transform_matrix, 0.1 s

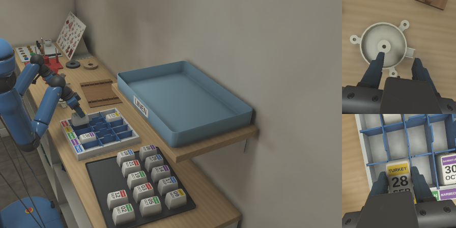R 435 7 134, 44 0 -90, 0 -100 0, 46. L 398 350 111, 39 0 -92, 0 -100 0, 55. Base. Camera 21 -1544 1141, 45 71 -54, 86 -51 6
right matrix: 0.899 -0.005 0.438 0.435 -0.006 -1.000 0.001 0.007 0.438 -0.004 -0.899 0.134; gripper: 0.046
left matrix: 0.921 0.000 0.389 0.398 0.001 -1.000 -0.001 0.350 0.389 0.002 -0.921 0.111; gripper: 0.055
base: 0.000 0.000 0.000

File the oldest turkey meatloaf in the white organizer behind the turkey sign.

right matrix: 0.899 -0.005 0.437 0.433 -0.006 -1.000 0.000 0.006 0.437 -0.003 -0.899 0.106; gripper: 0.044
left matrix: 0.921 0.000 0.389 0.398 0.000 -1.000 -0.001 0.350 0.389 0.001 -0.921 0.111
